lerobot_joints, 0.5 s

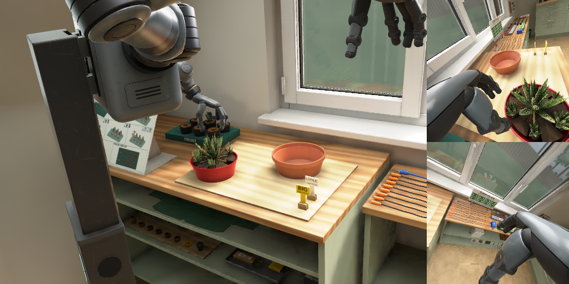R joints 87 146 -72 136 113 -60 12, 383 -448 1361, 0 0 -100, 100 0 0, 96, tips 17 -13 122, 29 106 123, 6 107 125, -18 107 121. L joints -11 85 -24 110 113 -29 -29, 404 359 958, -16 -30 -94, -89 45 1, 54, tips 17 -11 123, 27 -82 125, 6 -82 125, -13 -40 66. Torso joints 845. Base. Camera -189 -998 1520, 37 84 -39, 89 -44 -10
{"right_j1.pos": 86.6, "right_j2.pos": 146.4, "right_j3.pos": -72.0, "right_j4.pos": 136.3, "right_j5.pos": 112.5, "right_j6.pos": -59.6, "right_j7.pos": 12.1, "right_grip.pos": 100, "right_thumb_x.pos": 16.8, "right_thumb_y.pos": -12.7, "right_thumb_z.pos": 121.9, "right_index_x.pos": 29.1, "right_index_y.pos": 106.0, "right_index_z.pos": 123.5, "right_middle_x.pos": 5.6, "right_middle_y.pos": 107.0, "right_middle_z.pos": 124.6, "right_ring_x.pos": -18.0, "right_ring_y.pos": 106.8, "right_ring_z.pos": 121.1, "left_j1.pos": -11.2, "left_j2.pos": 85.2, "left_j3.pos": -23.6, "left_j4.pos": 110.2, "left_j5.pos": 113.2, "left_j6.pos": -29.0, "left_j7.pos": -28.6, "left_grip.pos": 57, "left_thumb_x.pos": 16.7, "left_thumb_y.pos": -11.1, "left_thumb_z.pos": 123.4, "left_index_x.pos": 26.8, "left_index_y.pos": -82.1, "left_index_z.pos": 124.6, "left_middle_x.pos": 5.6, "left_middle_y.pos": -81.8, "left_middle_z.pos": 124.9, "left_ring_x.pos": -13.1, "left_ring_y.pos": -39.9, "left_ring_z.pos": 66.1, "t1.pos": 845.0, "forward.pos": 0.0, "left.pos": 0.0, "turn_left.pos": 0.0}

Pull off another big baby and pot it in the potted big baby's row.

{"right_j1.pos": 86.6, "right_j2.pos": 146.3, "right_j3.pos": -72.0, "right_j4.pos": 136.3, "right_j5.pos": 112.5, "right_j6.pos": -59.6, "right_j7.pos": 12.1, "right_grip.pos": 100, "right_thumb_x.pos": 16.8, "right_thumb_y.pos": -12.7, "right_thumb_z.pos": 121.9, "right_index_x.pos": 29.1, "right_index_y.pos": 105.9, "right_index_z.pos": 123.5, "right_middle_x.pos": 5.6, "right_middle_y.pos": 107.0, "right_middle_z.pos": 124.6, "right_ring_x.pos": -18.0, "right_ring_y.pos": 106.8, "right_ring_z.pos": 121.1, "left_j1.pos": -6.7, "left_j2.pos": 78.4, "left_j3.pos": -27.7, "left_j4.pos": 106.2, "left_j5.pos": 109.2, "left_j6.pos": -32.4, "left_j7.pos": -31.9, "left_grip.pos": 45, "left_thumb_x.pos": 16.7, "left_thumb_y.pos": -16.3, "left_thumb_z.pos": 123.4, "left_index_x.pos": 26.7, "left_index_y.pos": -75.9, "left_index_z.pos": 124.6, "left_middle_x.pos": 5.6, "left_middle_y.pos": -74.3, "left_middle_z.pos": 125.0, "left_ring_x.pos": -13.2, "left_ring_y.pos": -39.9, "left_ring_z.pos": 65.9, "t1.pos": 845.0, "forward.pos": 0.0, "left.pos": 0.1, "turn_left.pos": 0.0}
